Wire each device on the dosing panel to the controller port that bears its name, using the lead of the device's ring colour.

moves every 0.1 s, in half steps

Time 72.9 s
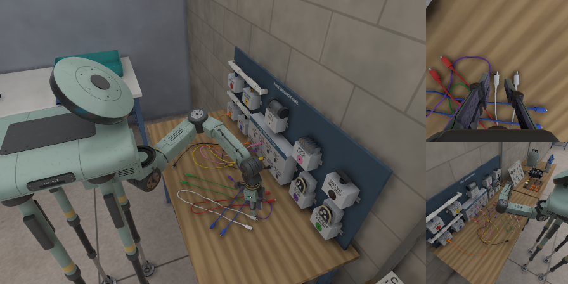C539 R545752441515598492454500411030e482686518

hold
hold
hold
R500502500
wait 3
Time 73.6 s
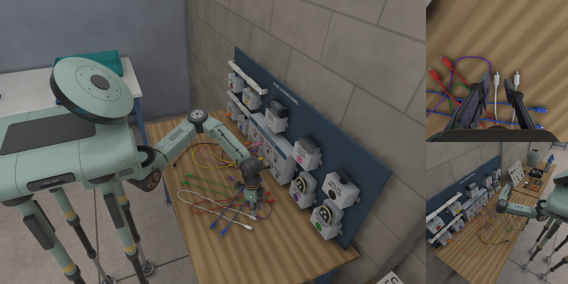C539 R545752441515598492454500411030e482686518

R491512505500504500495
R482528509500506500500
R480542511500508500500
R487548506500508500500
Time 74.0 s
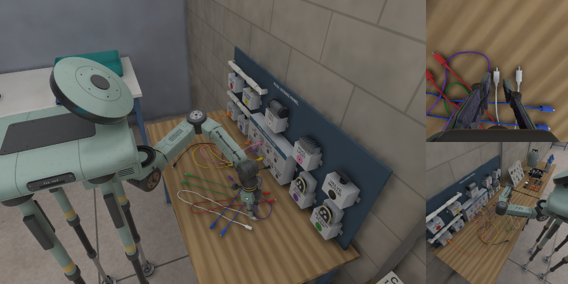C539 R542758442515598491450500413025e481689521

R493548503
R496540501e503512500
R498526501
R500516500
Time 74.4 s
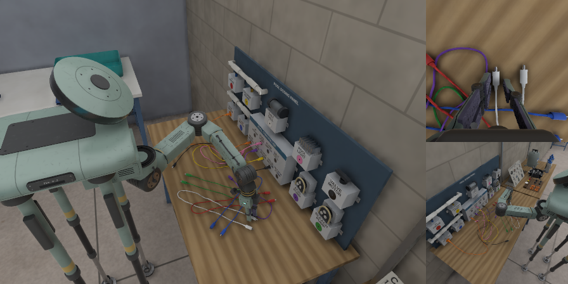C539 R541766443515598491449500414025e481692521

hold
hold
R500504500500500500475
hold
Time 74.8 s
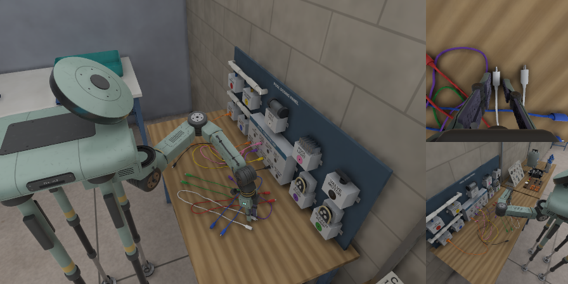C539 R542766443515598492449501414022e481692521

hold
hold
hold
hold
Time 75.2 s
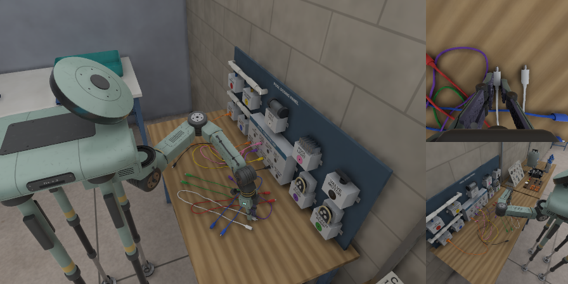C539 R541766443515598492449501414013e481692521

hold
hold
hold
R499500498
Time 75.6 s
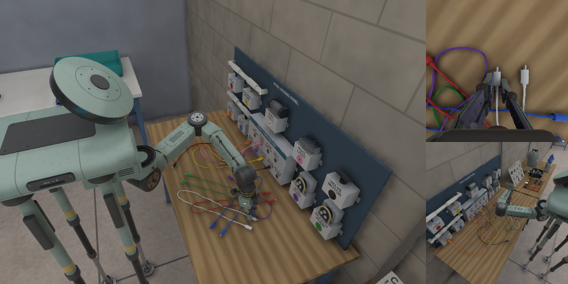C539 R541766443515598492449501414013e481692521

R499496498
R500482500
R503462503500498500500
R503432513500488500500
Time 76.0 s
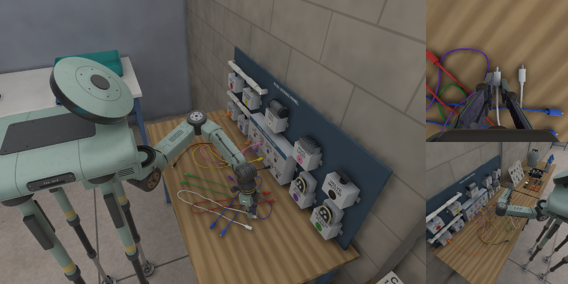C539 R542760443515598492450500413013e480691521

R504412530499474498500e472452507
R507414556499460498500e456446515
R511428581499450498500
R515446598500448500500
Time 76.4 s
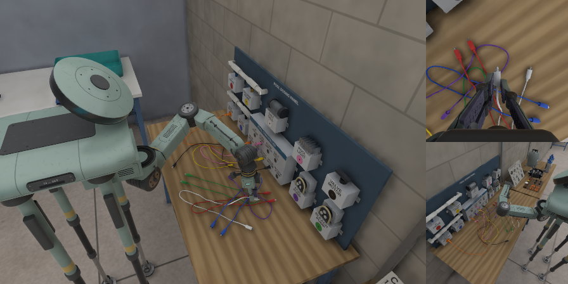C539 R543744456519598496478500402013e472681525

R520456607499450498500e448478521
R522468608499452498500e454480516
R528472608502454499500e465482510
R535478608502454499500e478488505
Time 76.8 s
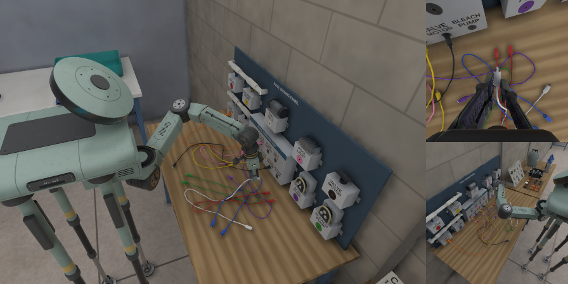C539 R548737479519598502513499401013e462678528

R541482605503456497500e490490500
R547488588503466497500e505496496
R549494571502478499500e518502493
R544498545502488499500
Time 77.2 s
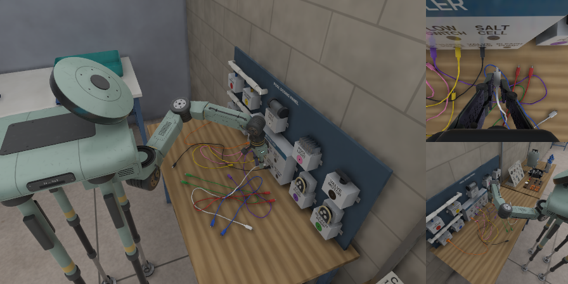C539 R558734497519598506535500406013e463677528

R528502521
R513500507
R506500501
hold
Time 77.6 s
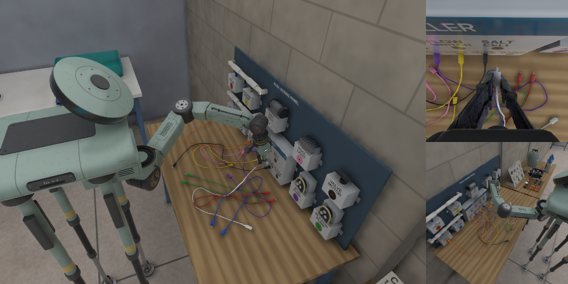C539 R561735498520598508535500406013e465678527

hold
hold
hold
R519500508
R538500516
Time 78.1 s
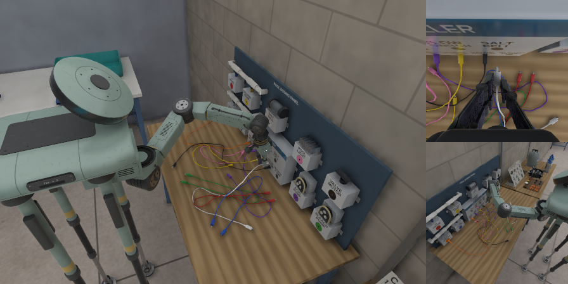C539 R562734499520598508535500406013e466678527

R539502517
R530502512
R522500508
R516498507e509496492
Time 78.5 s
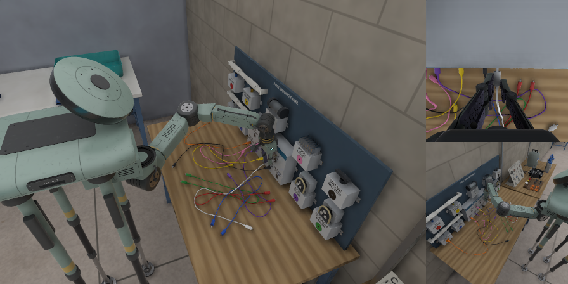C539 R569735501519598507535500406013e471680525

R515500506
R515500506
R512500506
hold
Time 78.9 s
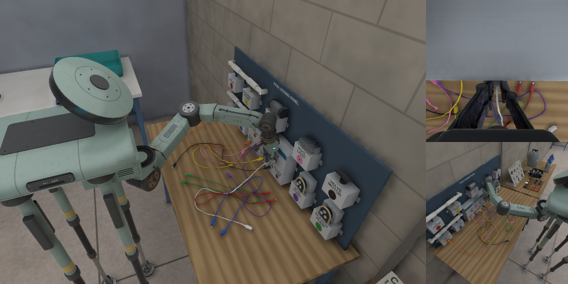C539 R571735502518598507535500406013e473680523

hold
hold
R513500507
R520500509
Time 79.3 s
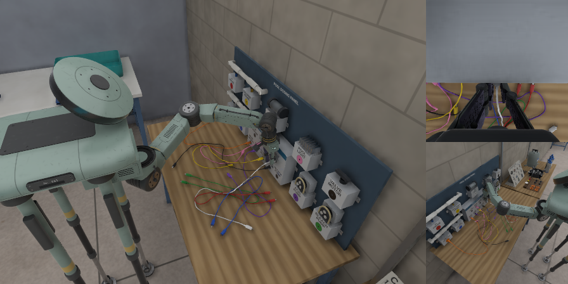C539 R571735502518598507535500406013e473680523

R519500508
hold
R513502507
R511502507
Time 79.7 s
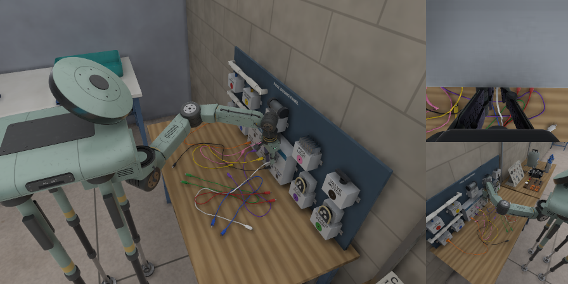C539 R571734502517598507535500406013e474680523

hold
hold
R516502507
R520502509
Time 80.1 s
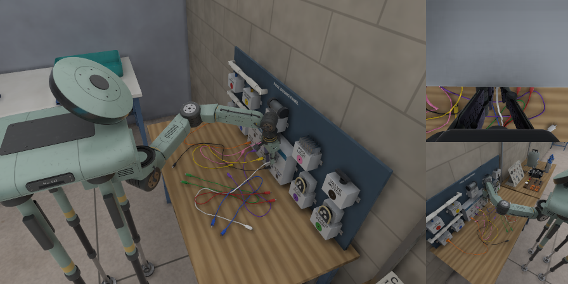C539 R571734502517598507535500406013e474680523

R522502511
hold
R518502509
R515502509
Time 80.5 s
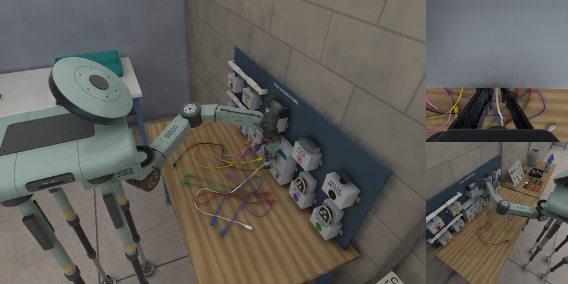C539 R571734502516598507535500406013e475681522

hold
hold
R507502505
R498502501
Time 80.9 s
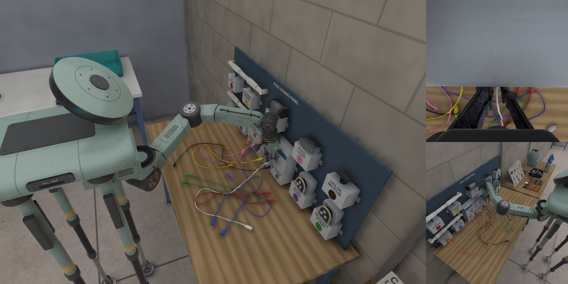C539 R571735502518598507535500406013e474681523

R497502500
R498500501
R498500501
hold
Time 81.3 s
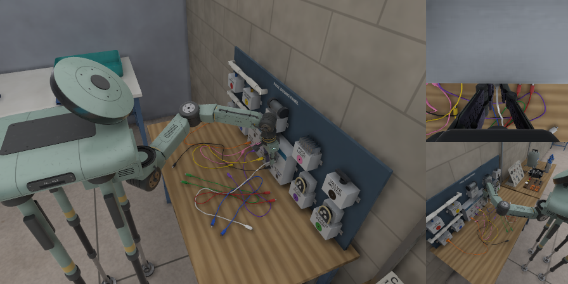C539 R571735502520598507535500406013e473681524

R498500501500500500517
hold
hold
hold
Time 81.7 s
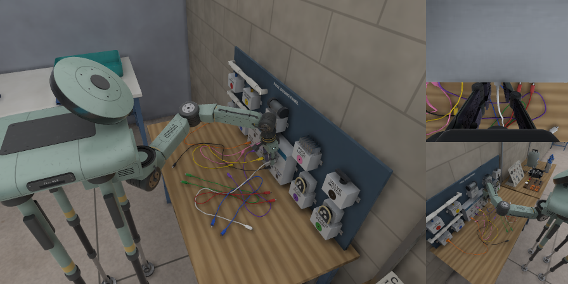C539 R571735502520598507535500406028e472681524

hold
hold
R496496498
R484480490e487480500
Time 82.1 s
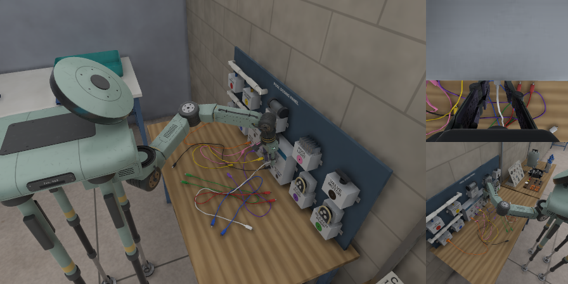C539 R570734502520598507535500406030e472680524

R466464476500502500500e475472504
R439462446500510500500e467492516
R420474420498522501500e462506523
R415486401498550501500
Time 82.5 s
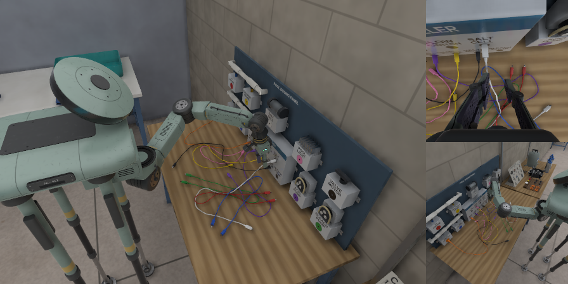C539 R559728492521598506527500404030e465678527

R422496393500574503500
R428506388500586503500e493522511
R430510382500588503500e508522504
R433512379500588503500e523524497
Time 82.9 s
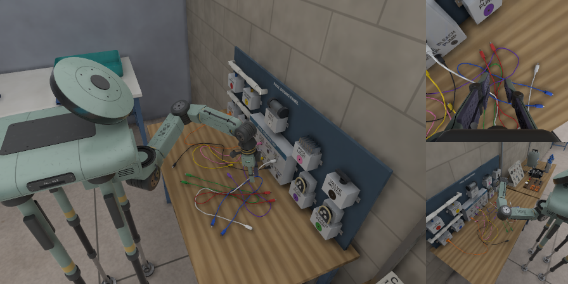C539 R542728466519598494465501406030e463681529

R438514378500586503500e540528489
R442518377500584503500e551524480
R444520376500584503500
R445520377500582503500
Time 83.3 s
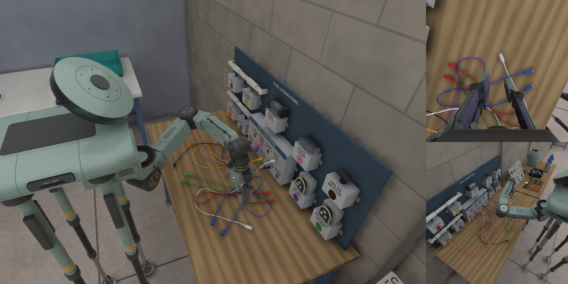C539 R530732441511598485418501443030e472686526

R447522376500582503500e578522450
R448524375500584503500e584518438
R452524377501584502500e588518424
R455524380500584500500e586522415
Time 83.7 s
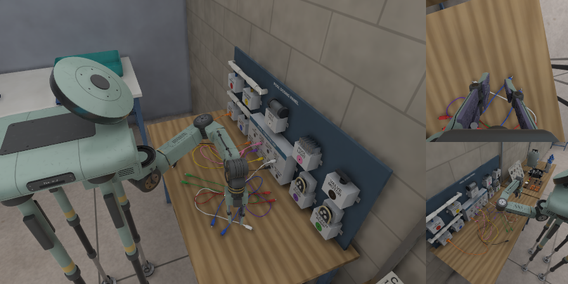C539 R519737415500599483400500500030e490690513

R461524390500578500500e576522413
R472520417500558500500e556518429
R482516445500534500500e535512451
R493510475497514500500e514506479
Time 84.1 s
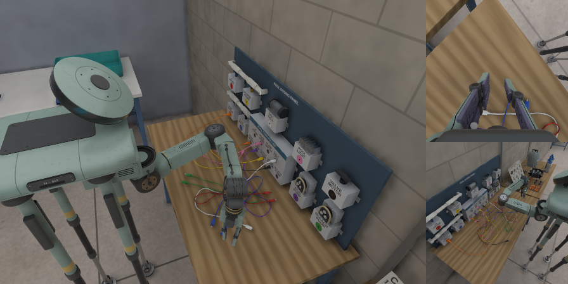C539 R514741399494599485407500537030e503693497

Re502506499
hold
R498498501500498500500
hold
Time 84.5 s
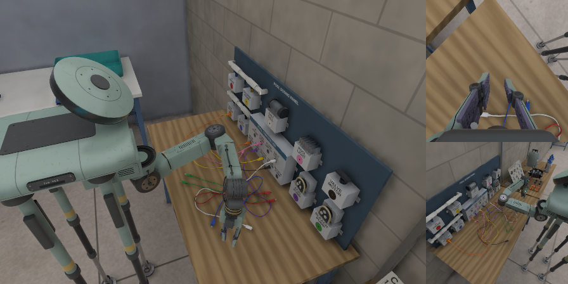C539 R514741399494598484407500537030e503694497

R500500500
hold
B500504500
B500511500
B500520500
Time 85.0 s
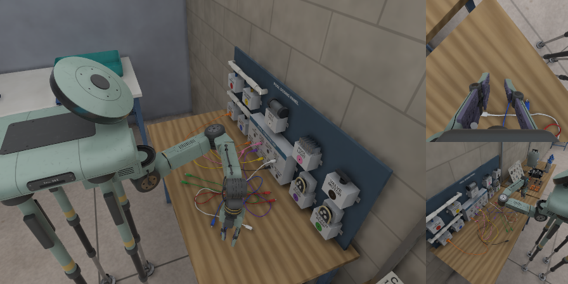C539 R513741400494599484407500536030e502694499

B500527500
B499533500
B499537500
B499540500
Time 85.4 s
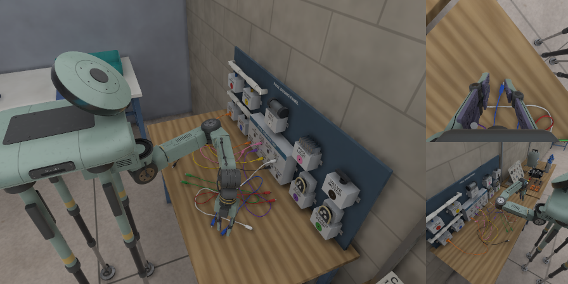C539 R509741412494599484407500536030e497694511

B500540500
B500538500
B500536500
B499531500
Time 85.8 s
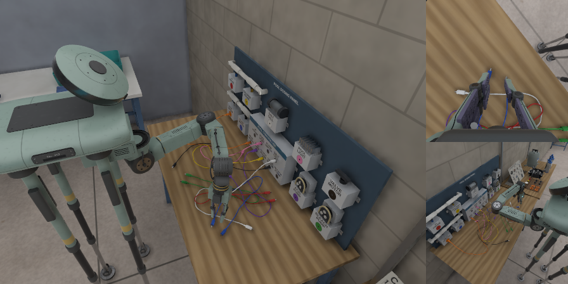C539 R503741428494598484407500536030e492694526

B499524501
B500517500
B500509500
hold
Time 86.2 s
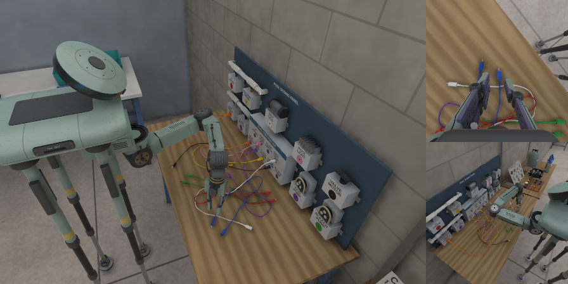C539 R500741435494598484407500536030e489694533

hold
hold
hold
hold
hold
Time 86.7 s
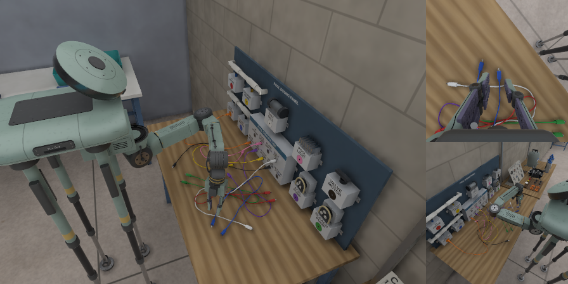C539 R500741435494598484407500536030e489694533

R498510501500498500500
R497524503500496500500
R495540504500494500500
R494550505500492500500
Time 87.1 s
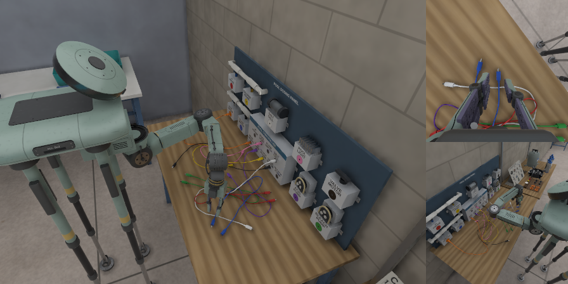C539 R499745436494598484406500534030e488696534

R494542502500494500500
R497526503500496500500
R498512501
hold
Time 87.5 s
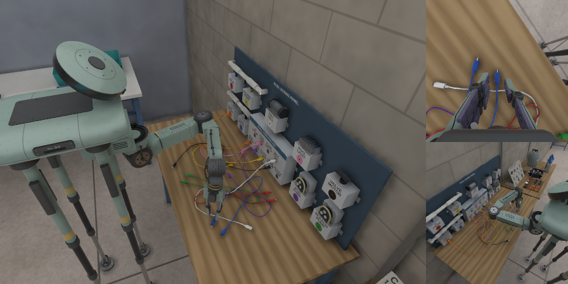C539 R498752436495598484405500531030e488700535

hold
hold
hold
R503514507e495500509
R505530516
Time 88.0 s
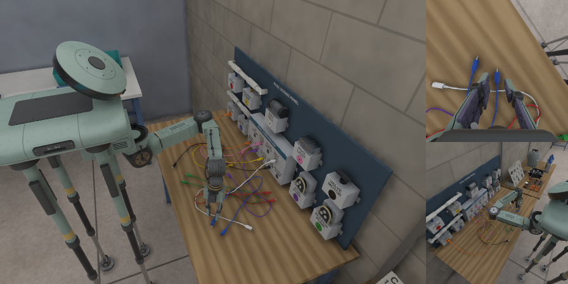C539 R499754437495598484405500531030e488700536

R505542516
R503548510
R503544503
R500536500
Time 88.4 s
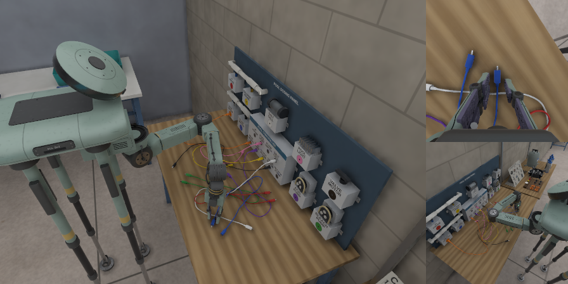C539 R499763439494598483405500531030e487705538

R500526500
R500516500
hold
R500502500
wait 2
R500502500500500500470
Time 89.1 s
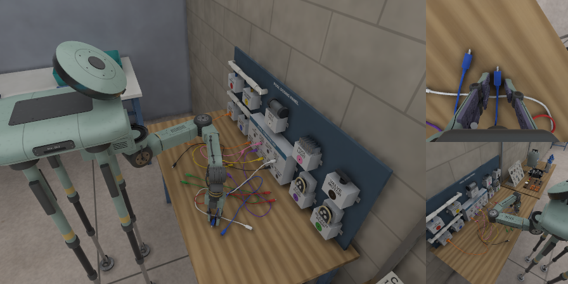C539 R499766439495599484405500531030e487707538

hold
hold
hold
hold
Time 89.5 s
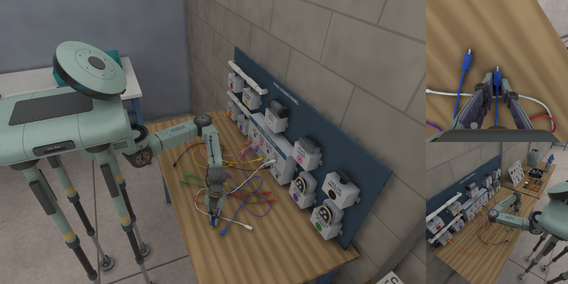C539 R499766439495599484405500531014e487707538

hold
hold
hold
hold
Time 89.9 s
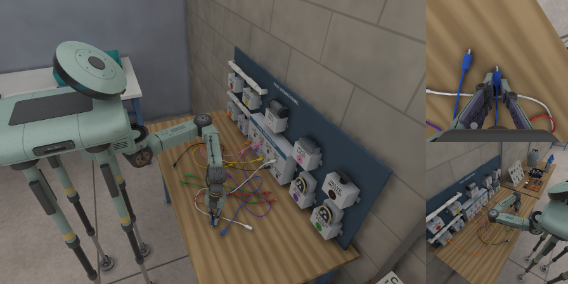C539 R499766439495599484405500531013e487707538

hold
hold
R500498500
R500488500
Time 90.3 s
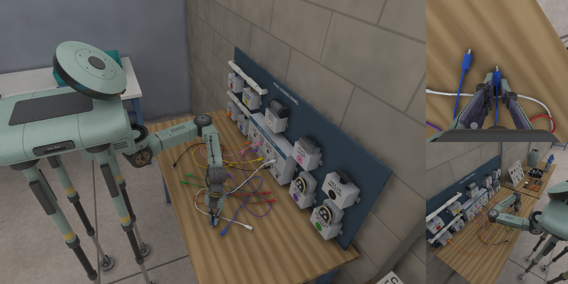C539 R499766439495598484405500531013e487707538

R498470501e498476501
R499448511500490500500
R498428530500470500500
R497428554498448501500
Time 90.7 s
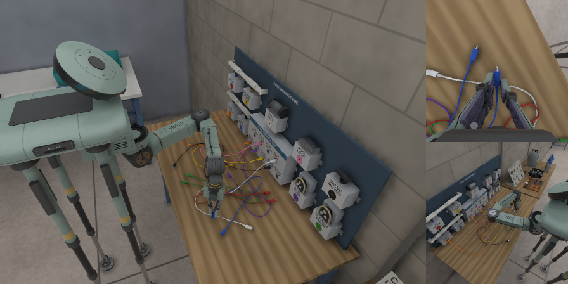C539 R499754443498598483401501517013e484701541

R495444576498432501500e436464570
R494460597498424501500e413464583
R495470615500420500500
R494478620498426501500
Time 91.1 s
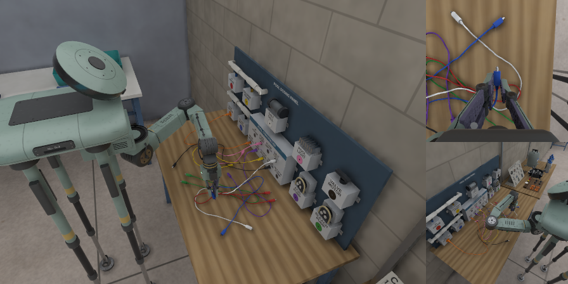C539 R498746464507598483407500463013e467694558

R495484625498432501500e377494576
R495488627500436500500e374492563
R495490625501440502500e376492551
R497492623501444502500
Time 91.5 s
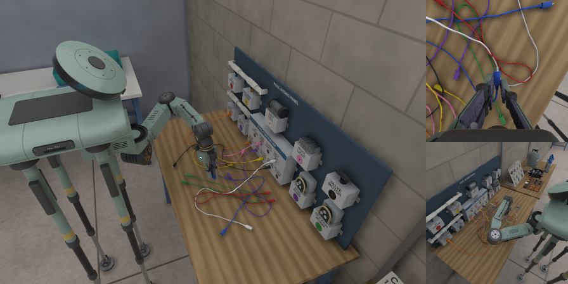C539 R497743490514598486433499426013e440693572

R498494625500446500500
R499494627502448499500
R499496624502450499500e401502511
R499496627503450500500e408496504
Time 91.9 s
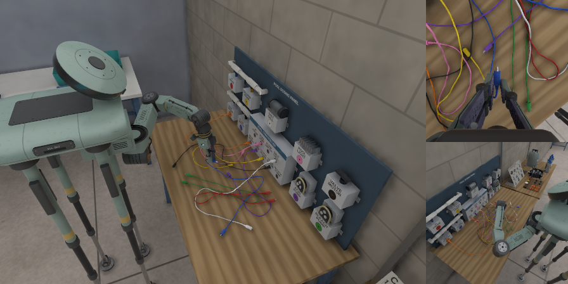C539 R496742516519598492465499406013e417695576

R501496625500450500500e420500500
R503498628500450500500e433502497
R506500629502452499500e445500495
R508502625503456500500e463500496
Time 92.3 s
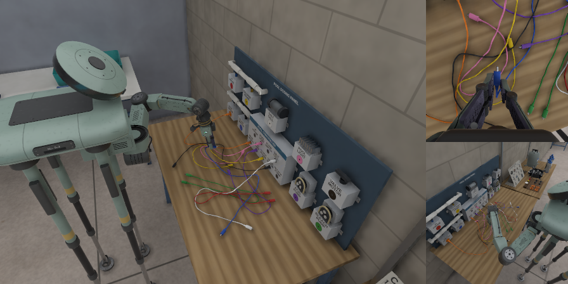C539 R497741543520598499500499400013e402696576

R514500622503460500500e478498498
R519502623502462499500e493496498
R524504622502468499500e503500500
R527506620502474499500e514500502
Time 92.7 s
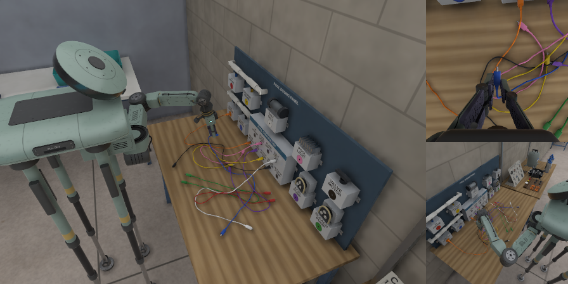C539 R500742566520598504524499403013e399696576

R529506615503480500500
R526504600503486500500
R517502569502492499500
R507502538502496499500
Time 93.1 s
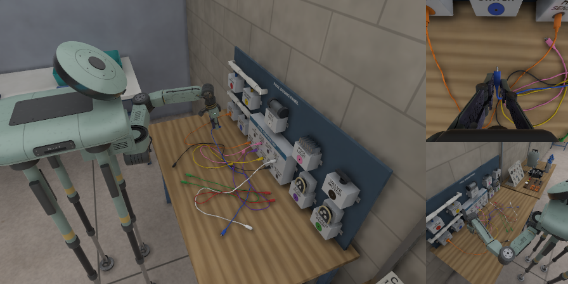C539 R505743588519598506535499406013e404697576

R503500516
hold
R502500499
hold
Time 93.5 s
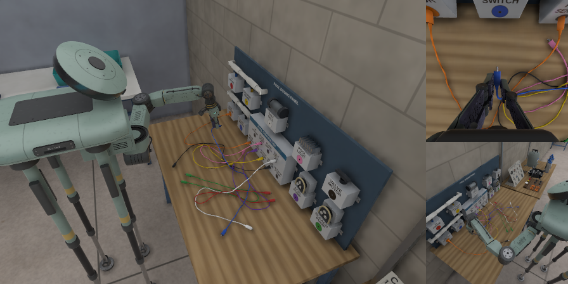C539 R505743589520598507535500406013e404697576

hold
hold
R500500497
hold
hold
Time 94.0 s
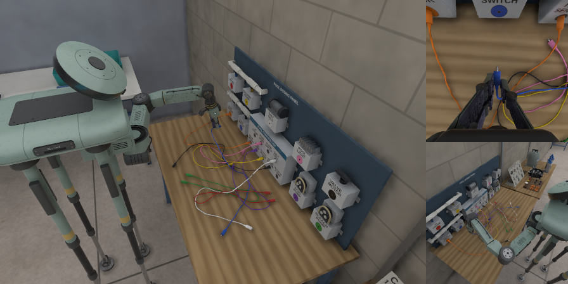C539 R505743588520598507535500406013e404697576

hold
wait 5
R515506503
R535512508
R559526516
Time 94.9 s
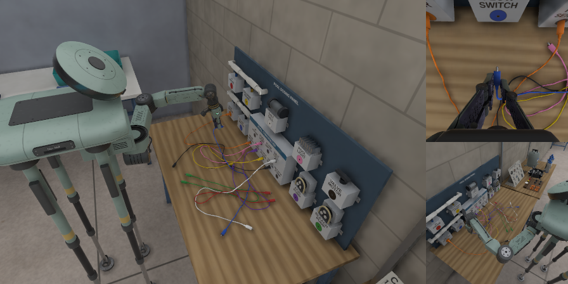C539 R510745589519598506535499406013e407698577

R576536524e575510501
R580538526
R570534523503500497500
R549526517
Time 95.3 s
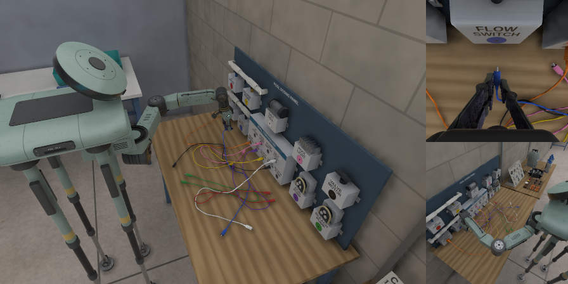C539 R525752594519598507535499406013e423701576

R530516512
R513506507
hold
hold
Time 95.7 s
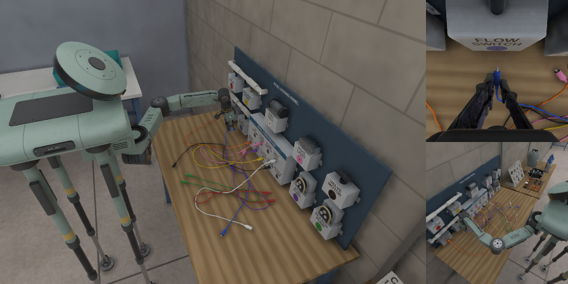C539 R527754595520598507535500406013e427703576

hold
hold
R500498500
hold
